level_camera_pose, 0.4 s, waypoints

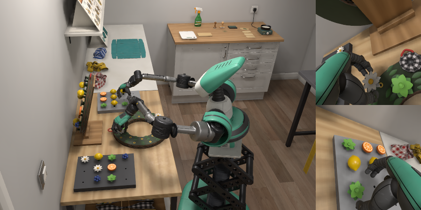R -211 1177 1847, 0 100 0, -89 0 46, 62, tips 15 8 124, 24 85 126, 6 85 125, -10 40 66, -21 39 59. L -202 1183 1482, 0 100 0, 93 0 38, 41, tips 15 -18 124, 24 -74 125, 6 -74 125, -10 -42 56, -22 -42 51. Base. Camera 1271, 1 56 83, 100 -2 0
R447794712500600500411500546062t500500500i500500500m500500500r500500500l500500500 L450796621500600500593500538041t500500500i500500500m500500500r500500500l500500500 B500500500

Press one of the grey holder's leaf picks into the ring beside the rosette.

Rl499500499 L449800620500600500593500538026t501488498i499505499m500506498l501501501
